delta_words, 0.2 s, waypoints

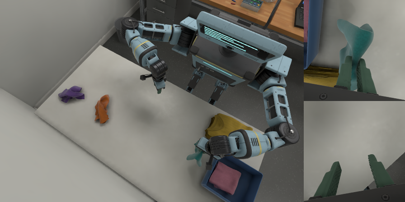R 41 933 510, 1 100 0, -32 0 95, 50. L 267 914 136, -6 100 5, -84 -8 54, 11. Base. Camera 1898, 1 91 41, 100 -1 0

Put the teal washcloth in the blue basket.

L right 4 down 3 near 15 tipaway 1 tipleft 2 close 4
